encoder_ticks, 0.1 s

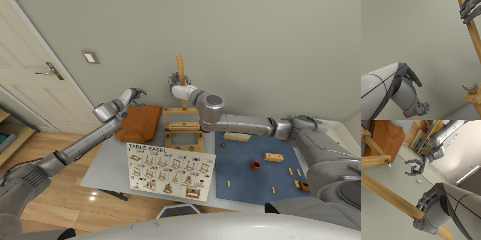R joints 42 46 -64 124 -26 -50 -13, 642 -63 471, 99 -11 1, 11 99 -12, 21, tips 15 28 134, 25 64 135, 7 65 136, -11 65 131. L joints 29 43 -47 93 7 -8 64, 725 142 293, 41 -56 -72, -75 24 -61, 28, tips 14 -20 134, 16 -82 135, 7 -47 80, -11 -44 71. Torso joints 883. Base. Camera 131 -7 825, 62 -7 -79, -11 -99 0
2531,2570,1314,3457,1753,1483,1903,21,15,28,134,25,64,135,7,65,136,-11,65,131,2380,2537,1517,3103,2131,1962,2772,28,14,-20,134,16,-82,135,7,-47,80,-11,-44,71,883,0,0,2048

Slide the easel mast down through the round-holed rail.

2525,2569,1313,3459,1746,1483,1903,6,16,47,129,24,54,132,6,60,134,-11,61,131,2380,2537,1517,3104,2131,1962,2772,28,13,-19,134,16,-82,135,7,-47,80,-11,-44,71,883,0,0,2048
